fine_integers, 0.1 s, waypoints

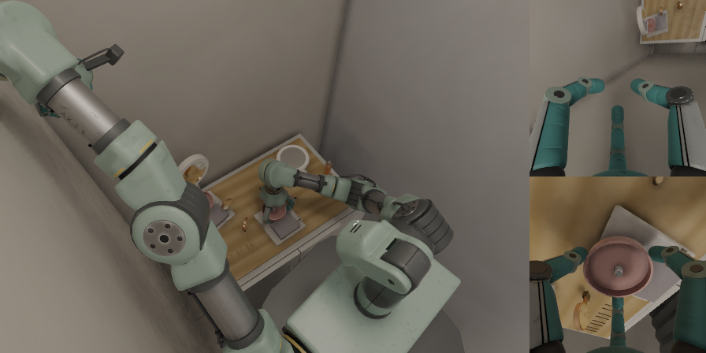R 456 -187 60, -1 1 -100, -99 17 1, 84, tips 0 -50 147, 44 25 146, -43 25 146. L 584 154 772, 41 -20 -89, -89 -30 -34, 40, tips 0 28 147, 24 -14 146, -24 -14 147. Base. Camera 36 236 1265, 38 -35 -86, -69 -72 -2
45564,-18675,5994,-20237,24022,183,8439,0,-4989,14653,4447,2490,14622,-4287,2522,14644,58436,15388,77196,-23681,18003,-7020,3951,0,2756,14658,2404,-1389,14623,-2411,-1411,14653,0,0,0

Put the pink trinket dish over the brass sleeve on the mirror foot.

45556,-18686,5943,-20253,24070,62,9562,0,-5596,14657,5019,2852,14623,-4874,2871,14645,58431,15371,77200,-23735,18025,-7050,3985,0,2753,14662,2439,-1400,14633,-2441,-1413,14608,21,16,-4
